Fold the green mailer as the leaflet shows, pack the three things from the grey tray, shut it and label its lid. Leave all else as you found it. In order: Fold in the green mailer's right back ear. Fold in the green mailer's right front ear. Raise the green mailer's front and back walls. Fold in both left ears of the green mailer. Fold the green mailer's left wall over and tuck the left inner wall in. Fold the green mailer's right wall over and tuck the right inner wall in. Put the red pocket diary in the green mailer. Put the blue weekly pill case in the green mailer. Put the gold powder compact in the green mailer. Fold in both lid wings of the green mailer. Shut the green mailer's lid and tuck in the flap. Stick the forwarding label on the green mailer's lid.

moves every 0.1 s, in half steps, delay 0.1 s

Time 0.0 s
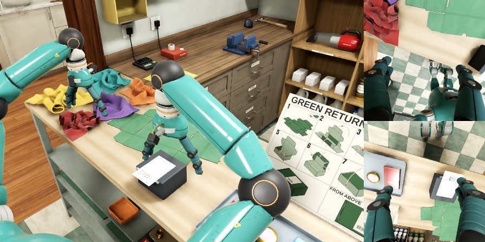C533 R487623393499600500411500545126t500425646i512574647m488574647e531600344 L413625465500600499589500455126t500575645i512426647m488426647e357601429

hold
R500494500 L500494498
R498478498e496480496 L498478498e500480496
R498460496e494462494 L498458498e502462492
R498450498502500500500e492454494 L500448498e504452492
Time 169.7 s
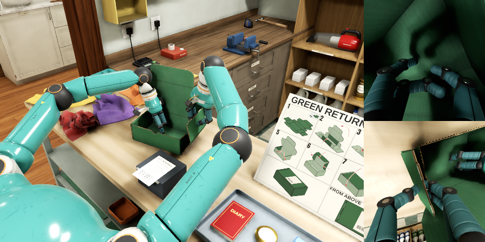C533 R505644471481596518429474565000t500483642i512497643m488502644e521606388 L473669492527596489462522590003t500521638i512479646m488522597e389617469

R482504510492502494500 Lt500501501
R528508486510502514500t500519492i500485491m500479488e558504458 Lt500502503
R558514470520502524500e602514426 Li500498503
R560520468522502526500e600524422 Lt500501502i500499503
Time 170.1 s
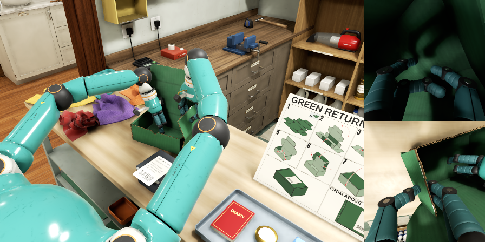C533 R501643473486598513428481566000t500485642i512497644m488503645e515605393 L473669492528595488462522590004t500521638i512479646m488522597e389617469

R554526472518500524500e582532428 Lt500500501
R550530474516500520500e566532438 Lt500498498i500497503
R534524482510500512500 Lt500498497i500496503
R516512492 Lt500498497i500495503
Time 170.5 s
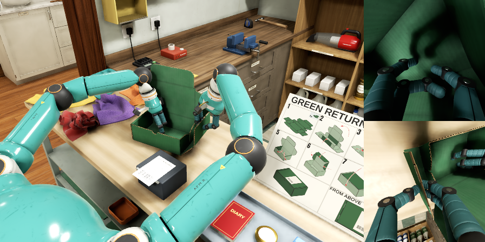C533 R513647466471592527432460562000t500484643i512496643m488501645e532610378 L473669492528595489462522590004t500521639i512480646m488522597e388617469

Lt500501501
Lt500502503i500494504
Rt500517493i500489493m500483490 Lt500503503i500494503
Rt500507497i500495497m500493496 Lt500502502
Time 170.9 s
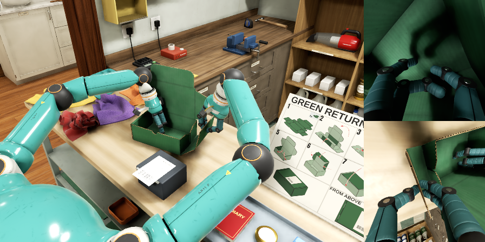C533 R515648465469591529433458561000t500484643i512496643m488501645e534611376 L473669492528595488462522590004t500521638i512479646m488522597e388617469

R502500500t500499500i500501500m500501500 Lt500501501
R504498500t500498500i500502500m500502500 Lt500500499
R504498500t500497500i500503500m500503500 Lt500499497
R504498500t500497500i500504500m500503500 Lt500501497
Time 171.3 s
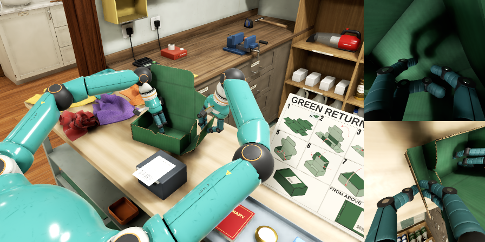C533 R515647465469591529433458561002t500481643i512498644m488503645e534611376 L473669492527595489462522590004t500521639i512479646m488522597e388617469

R506496500500500502500t500488501i500519502m500517501 Lt500500499i500495503
R510482498504500506500t500487501i500522502m500520501 Lt500501502i500496503
R514464496508500510500t500489502i500521503m500517501 Lt500501503
R516454494510500512500 Lt500501503i500497503
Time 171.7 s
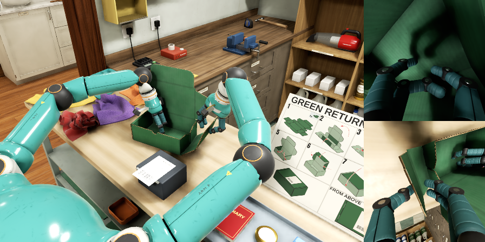C533 R516645464468590530434456561025t500471644i512512645m488515646e535611375 L473669492528595488462522590004t500521637i512479646m488522597e388617469

R514454494510500512500t500500501i500507501m500505500 Li500497503
R510470496506500508500t500503500m500502500 Lt500499500i500498503
R506488500t500505500 Lt500498498
Rt500506500 Lt500498497
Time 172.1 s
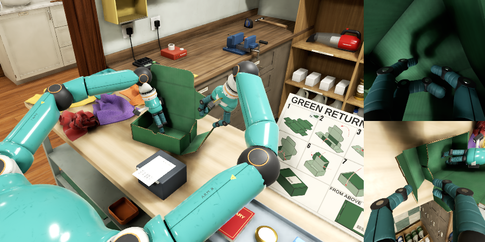C533 R518636463461585536438447558040t500468646i512524647m488525646e536610372 L473669492527595489462522590004t500522639i512479646m488522597e388617469

Lt500499498
Rt500503500i500501500m500495500 Lt500501501i500497503
Rt500502500m500485497 Lt500502503i500496503
Rm500481494 Lt500502503
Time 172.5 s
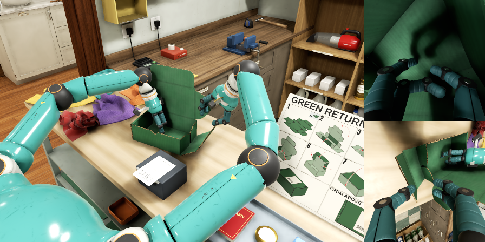C533 R518635463461585536438447558035t500473646i512525647m488524646e536610372 L473669492528595488462522590002t500520637i512480646m488522597e388617469

Rm500482493 Lt500502502i500495503
Rm500483491
Rm500483490 Lt500500498i500495503
Rm500484489 Lt500500497i500494503
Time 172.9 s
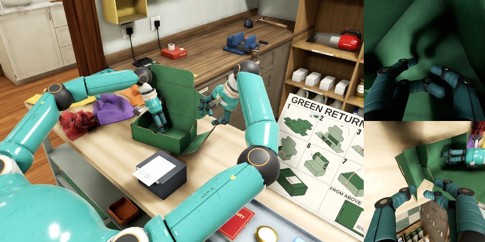C533 R518635463461585536438447558023t500475646i512526647m488503639e536610372 L473669492528595489462522590004t500521639i512479646m488522597e388617469

Rm500485488 Lt500500497
Rm500487487 Lt500500501
Rm500490489 Lt500501503
Rm500494491 Li500496503
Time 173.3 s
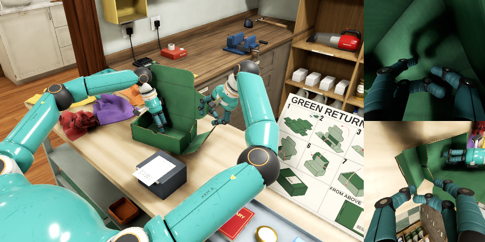C533 R518635463461585536438447558013t500475646i512526647m488484625e536610372 L473669492528595489462522590004t500521637i512479646m488522597e388617469

Rm500497492 Lt500501502
Rm500498493 Lt500500501i500497503
R504504502502502500500m500499493 Lt500499498
R526518490510510508500m500499493 Lt500499497i500498503
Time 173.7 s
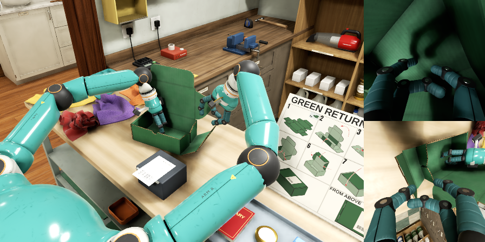C533 R518635463461585536438447558010t500475645i512526647m488478614e536610372 L473669492527595489462522590004t500521639i512479646m488522597e388617469

R554534472520518520500m500500494e552532414 Lt500499497
R570548462526522526500t500501499m500500493 Lt500500501i500498503
R566556464528522524500t500502499m500500494 Lt500502503i500498503
R546568478526516516500t500503498m500500494
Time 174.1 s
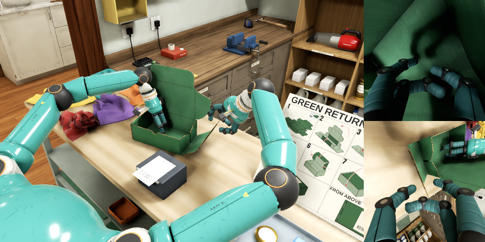C533 R527641458457575551451434556010t500475645i512526647m488477606e545616357 L474669492528595488462522590003t500520637i512480646m488522597e389617469

R524580492522506506500t500504498m500501494 Lt500502502i500496503
R500586506518502500500t500503498m500501495 Lt500501501i500495503
R480580516514500498500t500503498 Lt500499499i500494503
R466550522508500498500t500503498e502516506 Lt500498497
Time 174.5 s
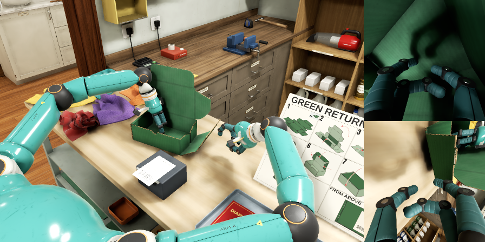C533 R533657456457562566459422547006t500479643i512526647m488478598e550626343 L473669492528595488462522590004t500521639i512480646m488522597e388617469

R460512524506500500500t500502498e498498514 Lt500499497i500494503
R462486524506500500500e496490516 Lt500501500
R466480522506500500500t500501499 Lt500502502
R466474522506498498500 Lt500502503i500496503
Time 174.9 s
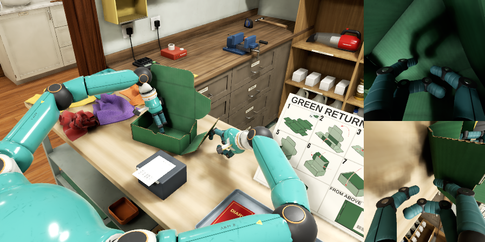C533 R525661460458558569458420542004t500482640i512526647m488478597e550627345 L473669492528595489462522590003t500520637i512479646m488522597e388617469

R466472522508500498500i500501500 Li500497503
R466476522508500498500
R464484522508500498500i500502500 Lt500499500i500498503
R462488524508500496500i500503500 Lt500498498
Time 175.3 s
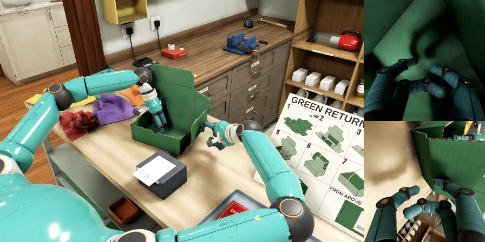C533 R517655464458555572457418538003t500482640i512525646m488478597e549626348 L473669492527595489462522590004t500522639i512479646m488522597e389617469

R460494526506500496500i500503501e492484522 Lt500498497i500499503
R458498526504500496500i500503501e490482528 Lt500499498i500499503
R458502524500500496500 Lt500502502
R460512524494502492500i500501501 Li500498503
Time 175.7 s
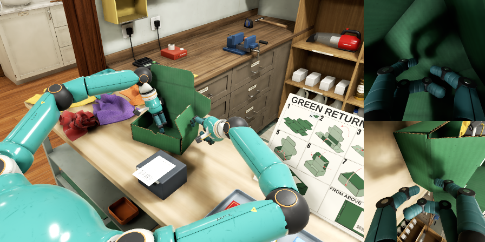C533 R509653470460553575454418534004t500482640i512527647m488478597e548623353 L474669492527595488462522590002t500520636i512480646m488522597e389617469

R460522522488504488500 Lt500502503i500497503
R468528514476506482500i500500501 Lt500501502i500495504
R480530506462510474500i500496500 Lt500501501i500494504
R482526502456512470500t500502497i500492499 Lt500500499i500493504
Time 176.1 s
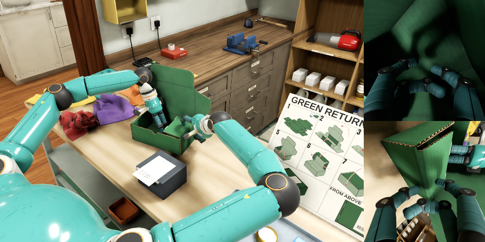C533 R502656473467562571449425542006t500482640i512530648m488478597e544618361 L474669492527595488462522590003t500521639i512480646m488522597e389617469

R484522502454512468500t500502497i500488497e446450570 Lt500500497i500491503
R488514504454514466500t500502497i500486496e434448576 Li500490503
R490508504454514466500t500504496i500487495e426456578 Lt500501500i500489503
R494504506454512468500t500506496i500490497e418468580 Lt500501502i500491503
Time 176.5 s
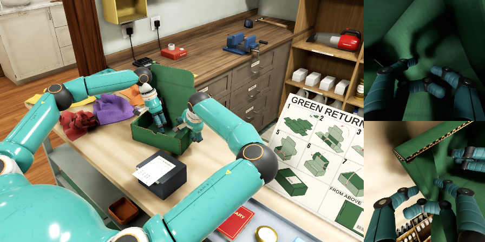C533 R499659473489587549440455566003t500481638i512524646m488478597e533608375 L473669492527595488462522590004t500521637i512479646m488522597e389617469

R496502506454512468500t500509495i500496499 Lt500501503i500493504
R496500508456512468500 Li500496503
R496500508456512468500 Lt500499501i500498503
R496500506470510478500t500501504i500511504 Lt500498498i500499503
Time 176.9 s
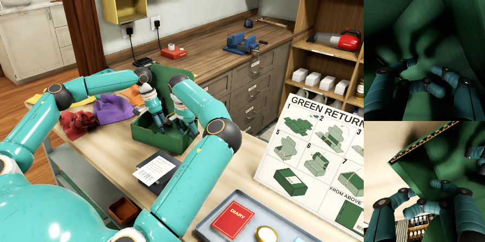C533 R499660473514597518440494580000t500483636i512519644m488478597e515603392 L473669492527596489462521590005t500522639i512478646m488522597e388617469

Rt500503504i500515504 Lt500497497i500500503
Rt500505502i500518503 Lt500498497i500501503
R500504502t500508498i500514501 Lt500501501
Rt500508496i500504500 Lt500503503i500498503
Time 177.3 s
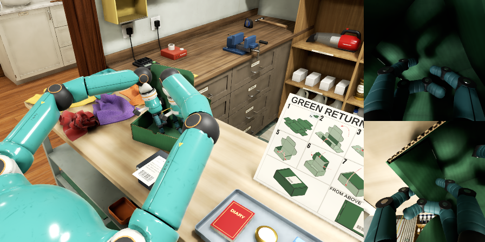C533 R499659473524597505444509582007t500482641i512533648m488478597e506604398 L474669492527595489462522590001t500519636i512480646m488522597e389617469

Rt500504496i500495499 Li500496503
Lt500502502i500494503
Li500492504
Li500491503
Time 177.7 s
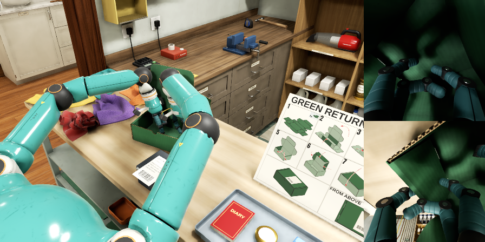C533 R499659473524597505444510582009t500482639i512537648m488478597e506604398 L474669492527595488462522590004t500522639i512480646m488522597e389617469

Rt500501500i500499499 Lt500499498i500490503
Rt500503498i500485499 Lt500500497i500489503
Rt500505496 Li500490503
Rt500505496i500487500 Lt500501501i500493504
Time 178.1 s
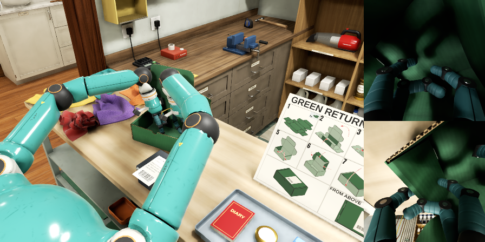C533 R499659473524597505444510582008t500481639i512532647m488478597e506604398 L473669492527595489462522590004t500521637i512478646m488522597e388617469

Rt500506496 Li500495503
Rt500508496 Lt500501503i500498503
Rt500509495 Lt500501502i500500503
Rt500511494 Lt500500501i500501503
